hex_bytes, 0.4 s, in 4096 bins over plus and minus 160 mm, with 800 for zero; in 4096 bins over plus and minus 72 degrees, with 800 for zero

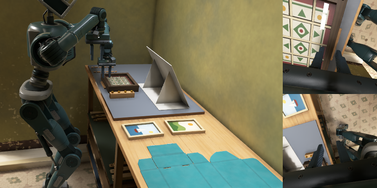R -186 403 1391, -1 100 1, -96 0 -28, 35. L -177 642 1811, 1 100 0, -95 1 -31, 31. Base. Camera 1590, 3 38 92, 100 -8 0

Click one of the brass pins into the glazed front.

800800800800800800AF7800800800800800800B8A80E7B9800
